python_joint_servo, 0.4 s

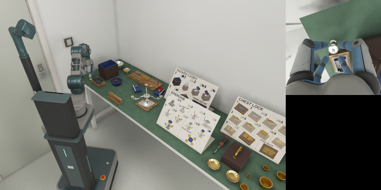R joints -15 4 47 70 0 63 108, 697 140 887, 0 0 -100, -11 -99 0, 53, tips 0 -36 157, 36 0 157, 0 36 157, -36 0 157. Torso joints 581. Base. Camera -1013 -677 2001, 78 12 -62, 15 -99 0
arm.servo_j([-0.261, 0.061, 0.819, 1.223, 0.000, 1.104, 1.880])
arm.gripper.move(0.053)
arm.move_thumb(0.000, -0.036, 0.157)
arm.move_index(0.036, 0.000, 0.157)
arm.move_middle(0.000, 0.036, 0.157)
arm.move_ring(-0.036, 0.000, 0.157)
torso.move(0.581)
base.move(0.000, 0.000, 0.000)

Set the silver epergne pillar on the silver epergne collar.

arm.servo_j([-0.263, 0.064, 0.887, 1.254, 0.000, 0.999, 1.879])
arm.gripper.move(0.054)
arm.move_index(0.037, 0.000, 0.157)
arm.move_ring(-0.037, 0.000, 0.157)
